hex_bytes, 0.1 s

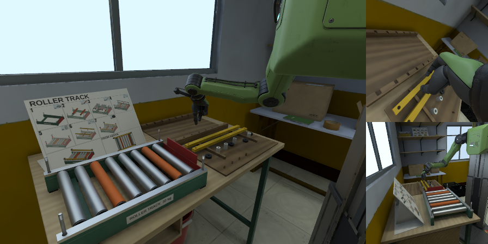R 85 305 878, 2 100 5, 42 -5 91, 17, tips 15 24 124, 15 69 126, 6 43 75, -10 40 66. Base. Camera 445, 1 34 94, 100 -4 0

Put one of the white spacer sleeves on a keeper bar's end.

800800800800800800CF980080080080080080080080080080080080084E7FF7B2
